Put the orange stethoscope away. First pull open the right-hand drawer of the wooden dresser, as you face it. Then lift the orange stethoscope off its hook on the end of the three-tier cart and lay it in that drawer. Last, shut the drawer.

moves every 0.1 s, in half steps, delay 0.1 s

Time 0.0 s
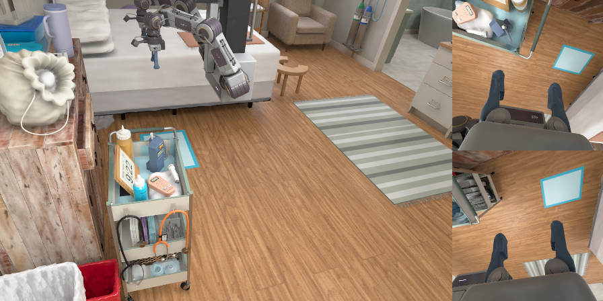C537 R405648689500600500468500595072e462594674 L436643595500600500468500595072e495596583

hold
B499495505
B498482517
B497467532
B496455543
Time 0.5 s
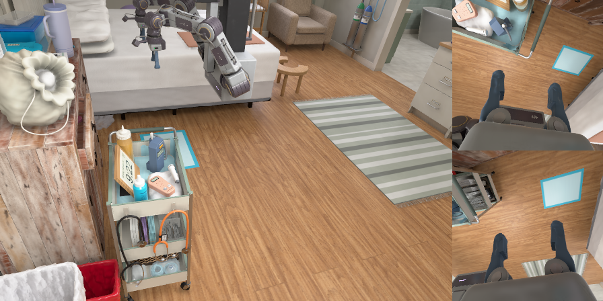C537 R401649690500600500463500593072e458594678 L437643598500600500463500593072e496596589

B495451547
B496454543
B497465533
B498482518
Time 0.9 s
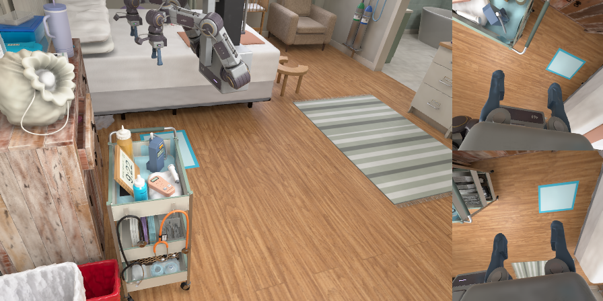C537 R389648694500600500451500587072e448594688 L436643607500600500452500588072e496596605

hold
hold
hold
hold
